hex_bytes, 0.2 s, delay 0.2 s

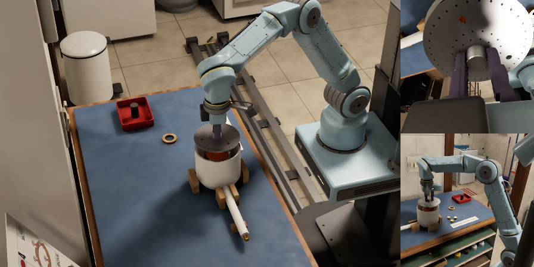R 12 1111 1381, 0 100 0, -10 0 99, 22. Camera 2172, -2 62 78, 100 3 0

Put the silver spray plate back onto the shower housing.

800800800800800800FFF
